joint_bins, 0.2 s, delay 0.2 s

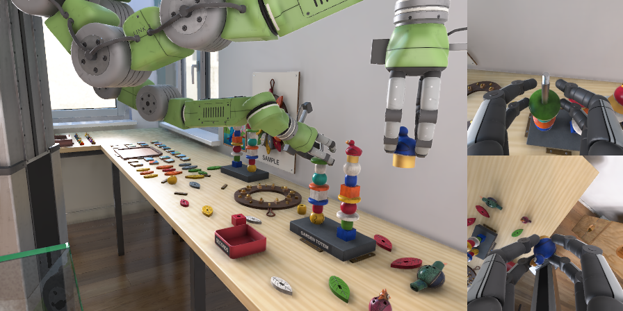R joints 26 44 54 15 122 145 -143, 602 -451 1108, 0 0 -100, -51 -86 0, 17, tips 19 -15 144, 18 18 145, -18 12 144, -18 -17 145. L joints -36 4 55 36 100 84 -43, 666 18 991, 76 41 -50, 48 -88 0, 28, tips 18 23 145, 18 -21 144, -18 -33 146, -18 32 146. Torso joints 760. Base. Camera 324 -881 1191, 11 97 -22, 99 -11 1

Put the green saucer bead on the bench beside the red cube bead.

128 128 128 128 128 128 128 5 128 128 128 128 128 128 128 128 128 128 128 128 128 125 139 131 128 136 116 57 128 128 128 128 128 128 128 128 128 128 128 128 128 128 128 128
